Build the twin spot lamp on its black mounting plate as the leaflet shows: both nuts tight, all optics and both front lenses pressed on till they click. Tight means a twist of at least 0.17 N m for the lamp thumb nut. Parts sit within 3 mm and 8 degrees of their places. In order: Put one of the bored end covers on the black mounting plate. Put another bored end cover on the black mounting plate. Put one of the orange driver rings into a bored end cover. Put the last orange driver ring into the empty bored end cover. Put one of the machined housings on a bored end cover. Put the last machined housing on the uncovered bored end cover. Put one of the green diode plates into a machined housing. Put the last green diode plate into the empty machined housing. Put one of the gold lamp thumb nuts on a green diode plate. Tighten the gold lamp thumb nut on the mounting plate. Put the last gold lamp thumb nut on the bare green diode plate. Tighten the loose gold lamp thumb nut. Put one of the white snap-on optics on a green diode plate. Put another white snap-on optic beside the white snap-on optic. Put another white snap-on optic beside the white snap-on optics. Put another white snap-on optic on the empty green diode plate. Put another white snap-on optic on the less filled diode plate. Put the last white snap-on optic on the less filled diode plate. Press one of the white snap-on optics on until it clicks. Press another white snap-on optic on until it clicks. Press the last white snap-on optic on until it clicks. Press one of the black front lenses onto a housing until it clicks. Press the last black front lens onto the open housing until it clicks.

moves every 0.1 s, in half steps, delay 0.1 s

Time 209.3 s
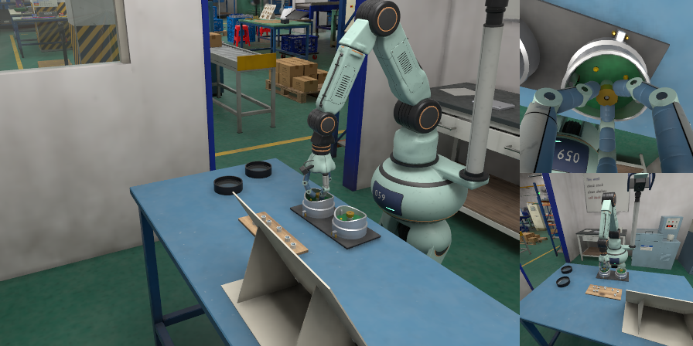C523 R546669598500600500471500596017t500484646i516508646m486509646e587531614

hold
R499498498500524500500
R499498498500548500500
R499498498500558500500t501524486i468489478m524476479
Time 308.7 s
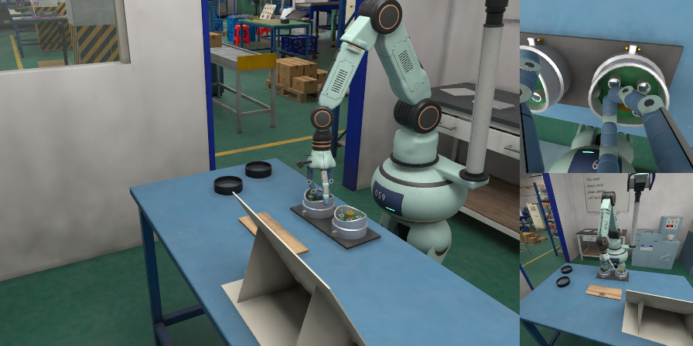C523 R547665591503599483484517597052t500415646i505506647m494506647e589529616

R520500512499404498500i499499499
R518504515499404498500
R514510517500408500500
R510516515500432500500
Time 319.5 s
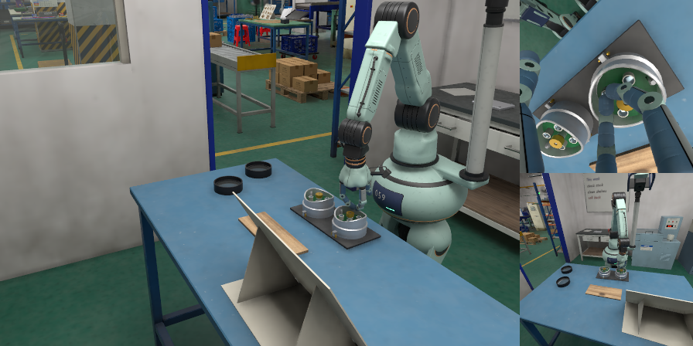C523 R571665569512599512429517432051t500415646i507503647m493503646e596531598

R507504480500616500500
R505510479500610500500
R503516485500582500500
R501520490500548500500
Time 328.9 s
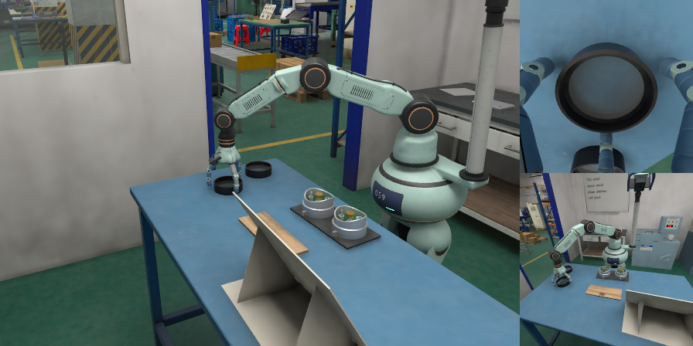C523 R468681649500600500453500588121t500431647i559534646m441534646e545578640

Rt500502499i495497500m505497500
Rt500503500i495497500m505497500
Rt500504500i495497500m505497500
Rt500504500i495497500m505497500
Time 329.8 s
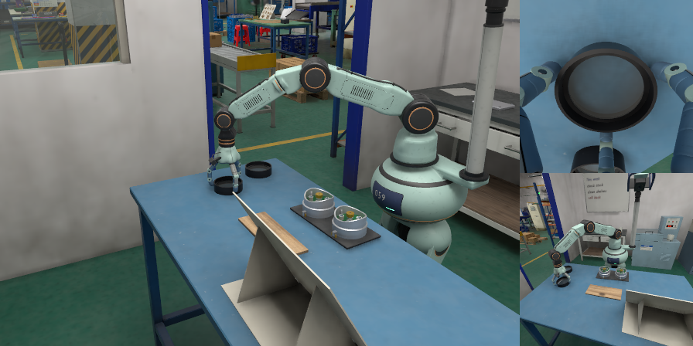C523 R468681649500600500453500588106t500438646i553530646m448530646e545578640

Rt500536495i453474486m547473486
R500498500i454475486m546475486
R500490500t500536495
R502474499
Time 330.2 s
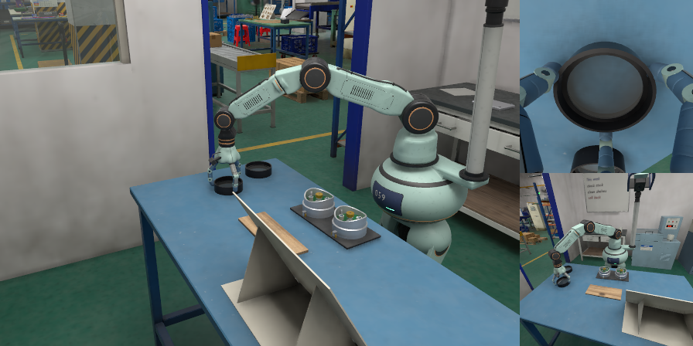C523 R468680649500600500453500588101t500439647i550528646m449528646e545578640

R510452492m546474486
R520432482
R537420468
R554420457
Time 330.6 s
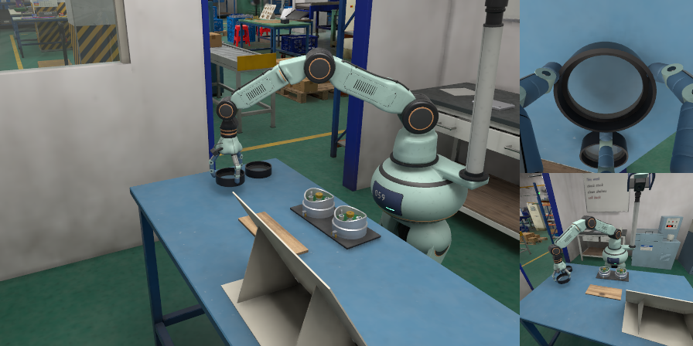C523 R471669647500600500453500588101t500439646i550528646m449529646e548570639

R570440441
R584466428
R590486423
R592496422
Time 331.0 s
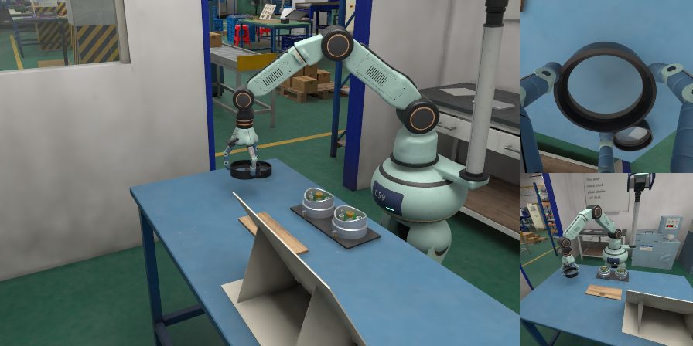C523 R486658633499600500453500588101t500439646i550528646m449529646e559551632

R592500422
R591500425
R591500425
R590500423
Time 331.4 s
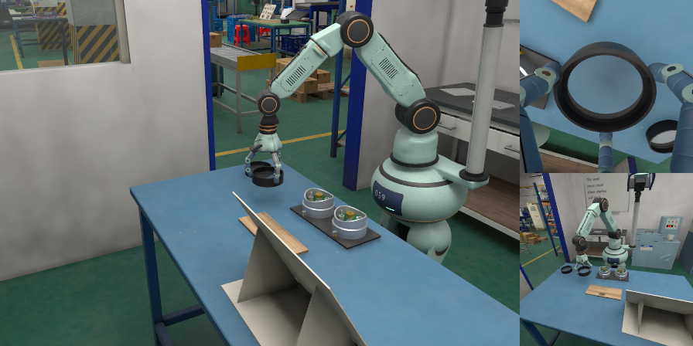C523 R506658616499600500453500588101t500439646i550528646m449529646e571540624

R592498422501500497500
R593498424
R591500425
R590500423
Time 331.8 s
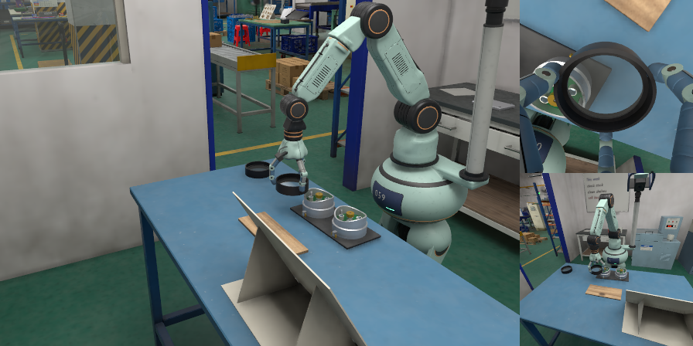C523 R526658599500600501453499588101t500439646i550528646m449529646e582533617

R590500423
R590500423
R588500424
R588500424
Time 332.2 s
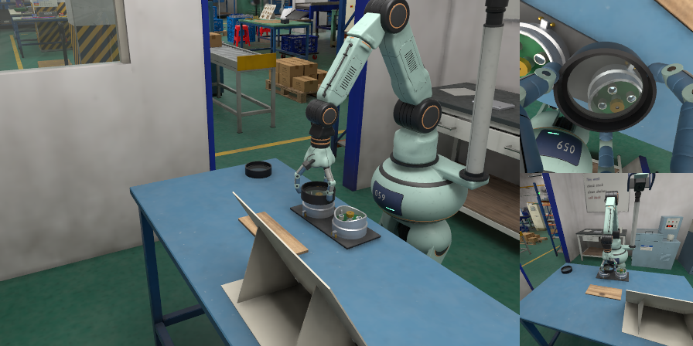C523 R546658582499600501453499588101t500439646i550528646m449529646e592528611

R580498430
R570498441
R554500454
R540500464
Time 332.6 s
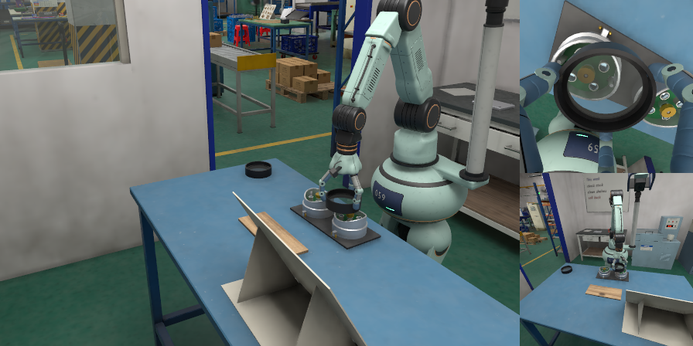C523 R562658568499600501453499588101t500439646i550528646m449529646e600527606

R521500479
hold
hold
hold
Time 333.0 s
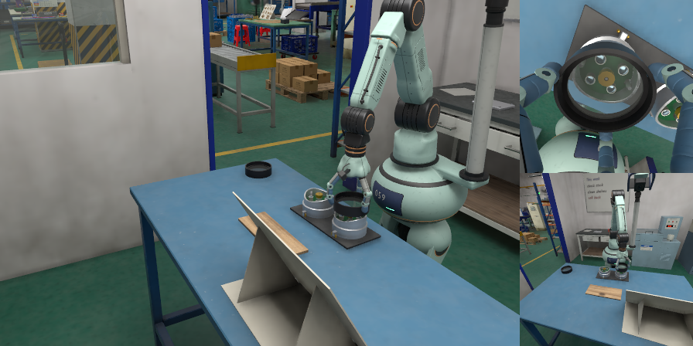C523 R566658564500600500453500588101t500439646i550528646m449529646e602526604

R497506499
R497512499
R497516499
R500518500
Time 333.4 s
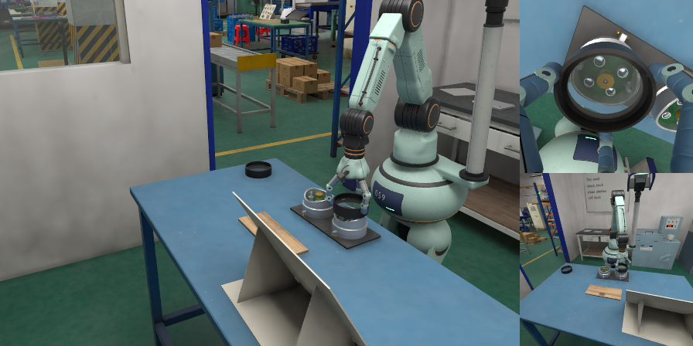C523 R566660564500600500453500588101t500439646i550528646m449529646e601527604

R500518500
R500516500
R500514500
R500510500
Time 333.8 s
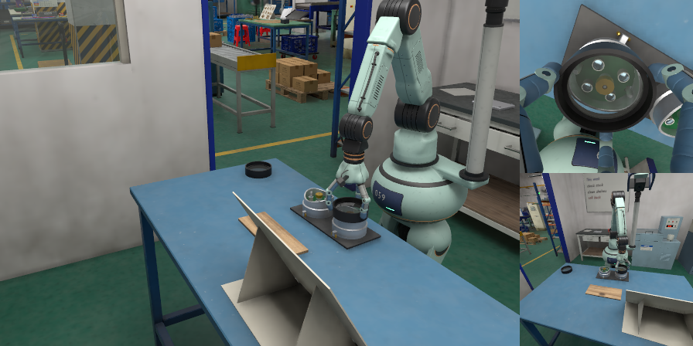C523 R566664564500600500453500588101t500439646i550528646m449529646e599529601

hold
R499502498
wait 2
R499508498
R499518498
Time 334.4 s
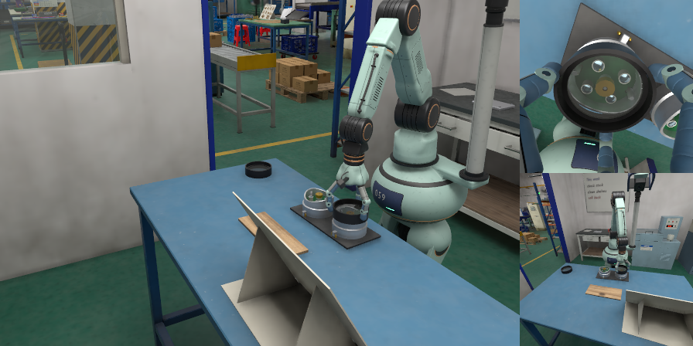C523 R566665564500600500453500588101t500439646i550528646m449528646e598529601

R499524498
R499528498
R498530496
hold
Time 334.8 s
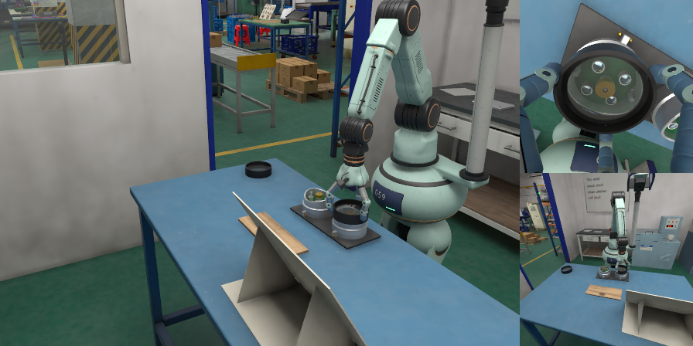C523 R566666564500600499452501588101t500440646i549529646m448529646e597530600

R499520498
R499510498
R499500498
R499494498
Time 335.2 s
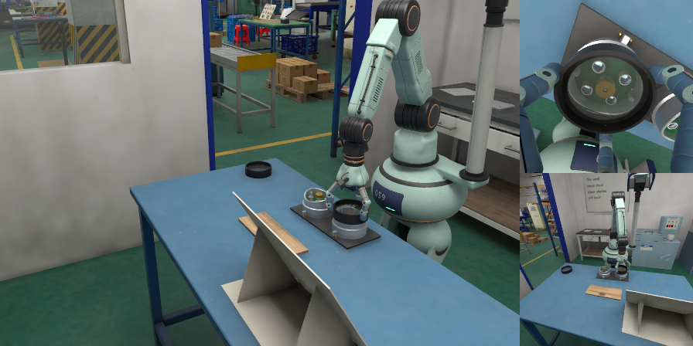C523 R566665564500600499452501588101t500440646i549529646m448529646e598530600

R499492498
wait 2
Rt500518500i476486498m525486498
Rt500501500i500500501m500500501
Rt500498500i502501500m498501500
Rt500496500i503502500m497502500
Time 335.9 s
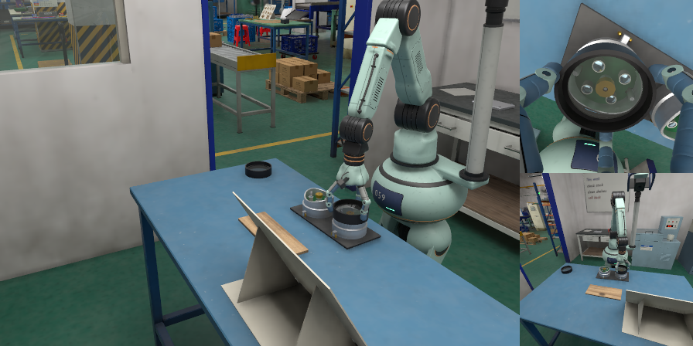C523 R566665564500600500452500588103t500439646i550530647m448529647e598529601

Rt500490499i509504499m493504499
Rt500485499i514507499m487508499
Rt500490500i511506500m489507500
Ri506503500m495503500
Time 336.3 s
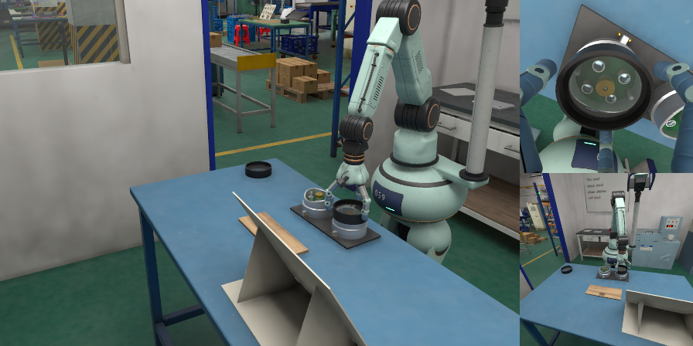C523 R566664564500600500453500588121t500430646i558534646m440534646e598529601

Rt500501500m501500500
Rt500501500
hold
hold
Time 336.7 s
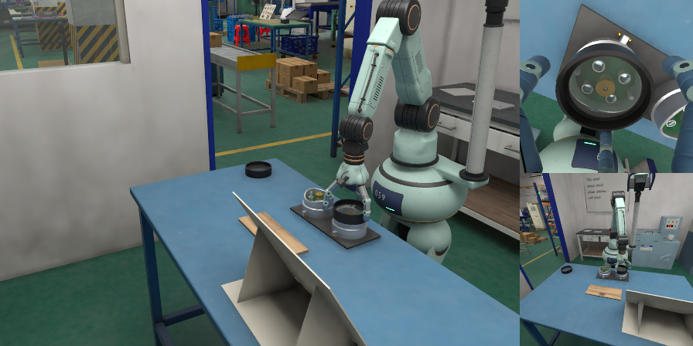C523 R566664564500600500453500588132t500426646i564537646m436537646e598529601

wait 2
R500498500
R500492500
R500484500
R500476500
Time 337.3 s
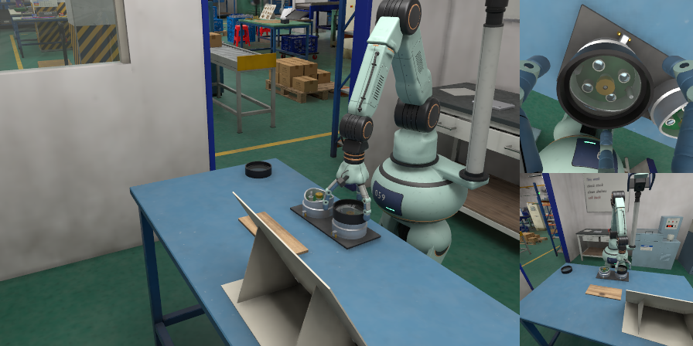C523 R566663564500600500453500588132t500426646i564537646m436537646e599529601

R494466510
R482454526
R467450552
R453458576
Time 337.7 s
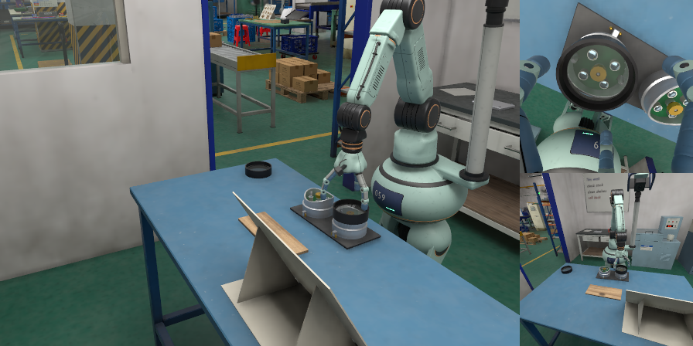C523 R563654568500600500452500588132t500426646i564537646m436537646e602525607

R445474590
R439490596
R438498598
R439500600
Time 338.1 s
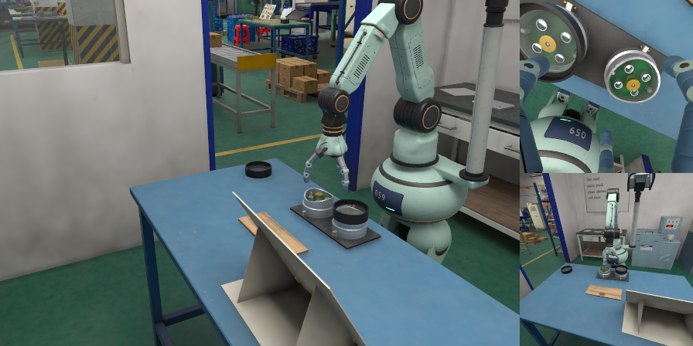C523 R551649588501600499453501588132t500426646i564537646m436537646e603523616

R437502601
R435502602
R436502599
R435500602
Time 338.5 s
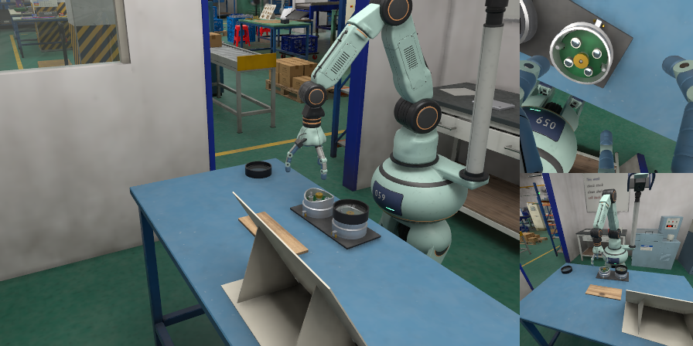C523 R538649610501600499453501588132t500426646i564537646m436537646e597524622

R435502602
R435502602
R437502601
R435502602501500502500
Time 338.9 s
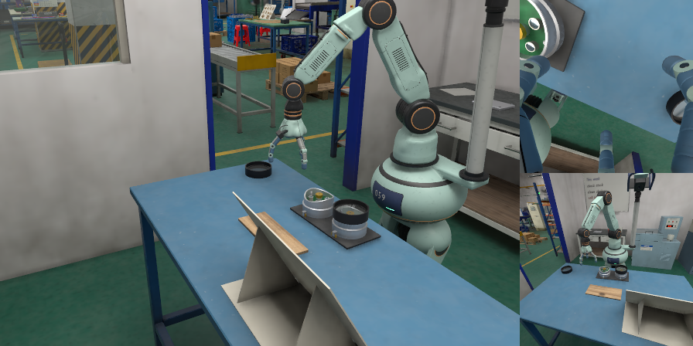C523 R524649632501600499453501588132t500426646i564537646m436537646e589527629

R435502602
R437502601
R436502599
R434502600
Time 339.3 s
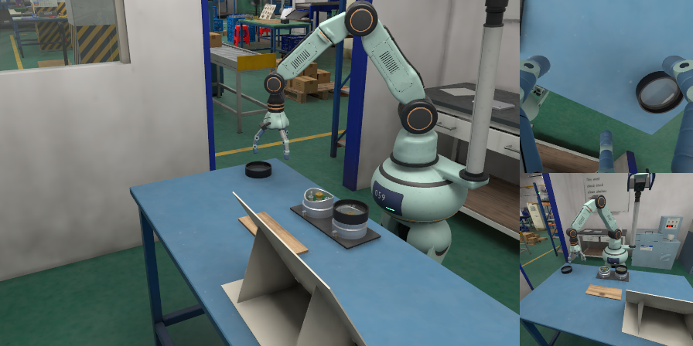C523 R510649654501600499453501588132t500426646i564537646m436537646e579533638

R438512598
R442532594
R451552577
R464566554
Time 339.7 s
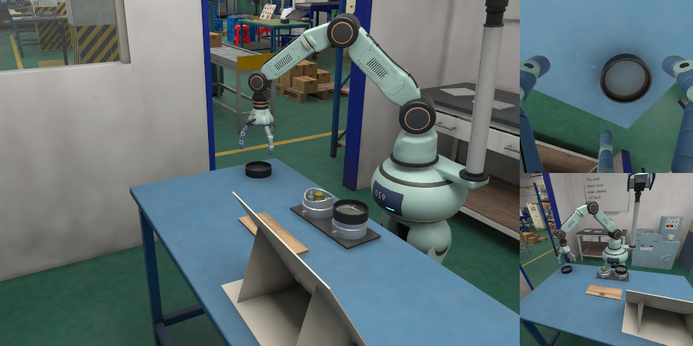C523 R498654675501600499453501588132t500426646i564537646m436537646e568543649

R476568536
R486558524
R492538514
R496516505
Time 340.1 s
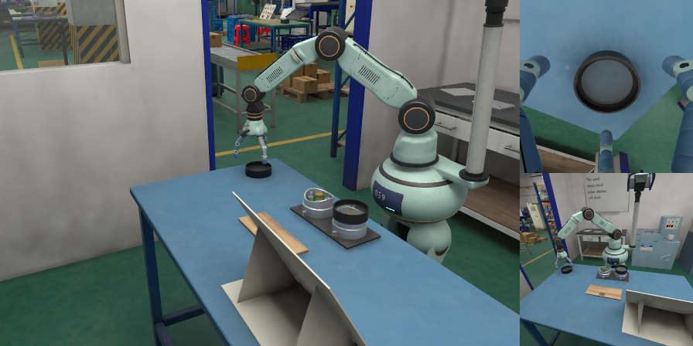C523 R493667683501600500453501588132t500426646i564537646m436537646e560555656

R498504501
hold
hold
R511516512t500503501i496497501m504497501
R520534523t500509502i488493502m512493502
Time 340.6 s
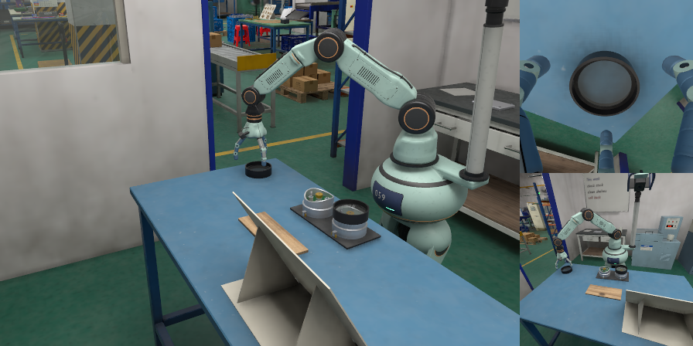C523 R493668683500600500453500588132t500426646i564537646m436537646e559556656

R519546522t500504501i495497501m506497501
R511546512t500499500i502501500m498501500
R505540504t500496499
R501530502i505503499m495503499
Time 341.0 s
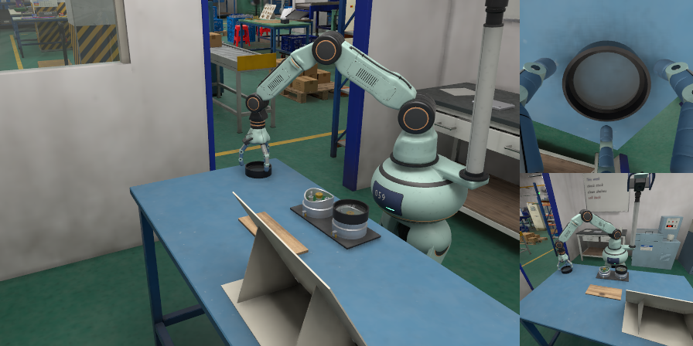C523 R496677687500600500453500588119t500431647i558533648m443533648e558559659

R500514500
R500504500
hold
hold
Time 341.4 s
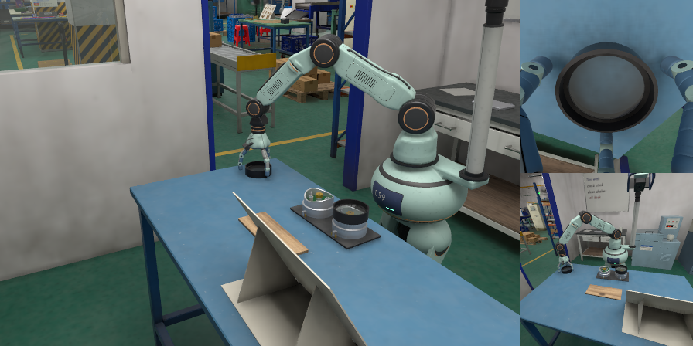C523 R496681687500600500453500588128t500428647i563536647m438536647e556561660

Rt500506500i496498500m504498500
hold
Rm504498500
Rt500502500i496498500m504498500
Rt500501500i496498500m504498500
Rt500501500i496498500m504497500
Rt500502500i496498500m504497500
Rt500503500i496498500m504497500
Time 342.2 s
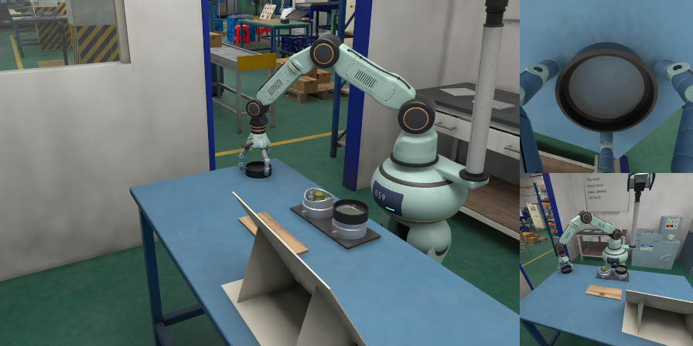C523 R496681687500600500453500588113t500435647i556532647m445532647e557561660

Rt500503500i496497500m504498500
Rt500503500i496497500m505498500
Rt500503500i501500500m500501500
Rt500504500i500501500m500501500
Rt500506500i490495500m509495500
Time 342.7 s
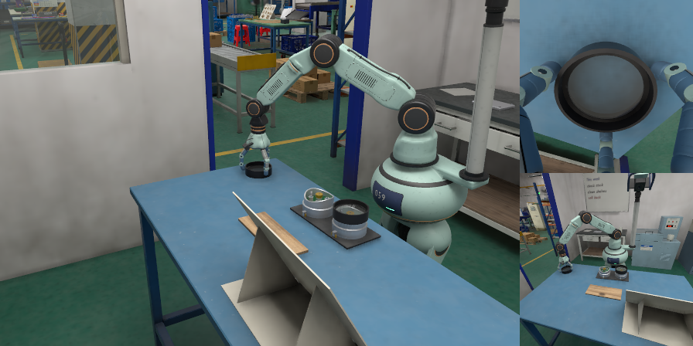C523 R496681687500600500453500588107t500439647i554531647m447531646e557561660

Rt500519499i472484497m528484497
Rt500531497i457475490m543475490
Rt500535495i454474487m547474487
R500498500t500535495m546475487
R500488500
R501474497
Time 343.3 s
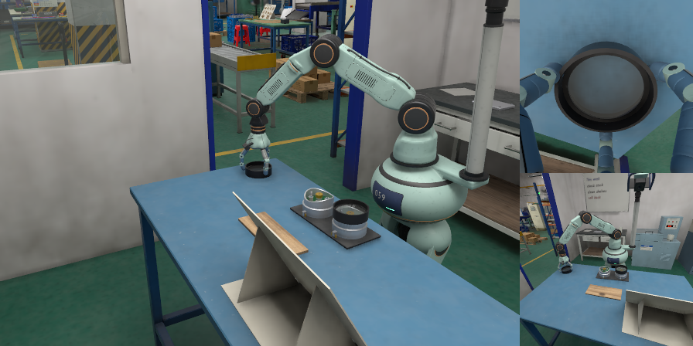C523 R496681687500600500453500588102t500440647i552528646m450528646e557561660

R504452491
R510432481
R523420462i453477488
R533418443i451480488m547478487
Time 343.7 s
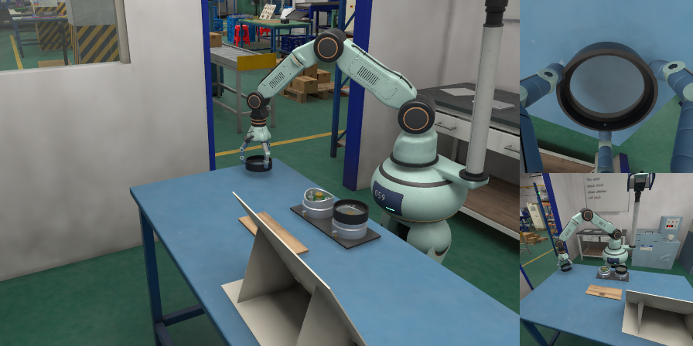C523 R497671685500600500453500588101t500442647i553526646m448527646e560555657

R543442421
R552468405
R558490397m548480487
R559498396
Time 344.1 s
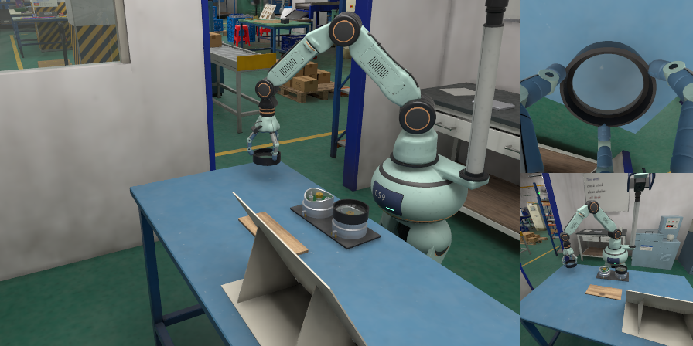C523 R506658669500600500453499588101t500443647i553527646m448526646e571541647

R558500395i450480487m549481487
R559498396
R559498396
R558500397
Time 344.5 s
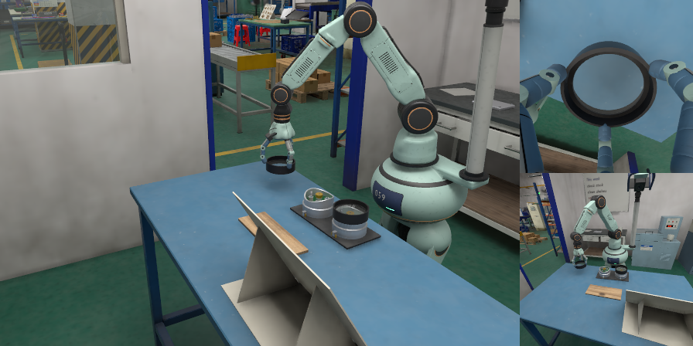C523 R519658646500600500453499588101t500444647i553528646m448527646e579533636

R558500397t500530495i450480487
R558500397
R559500396
R558500397t500529495i450481487m550481486
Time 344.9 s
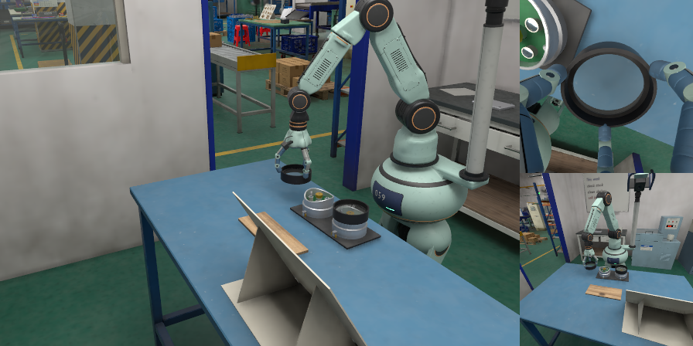C523 R531658624500600500453499588101t500444647i553528646m448527646e587528627

R550500408499500498500
R543500421
R534500438
R525498454t500527496m550481486
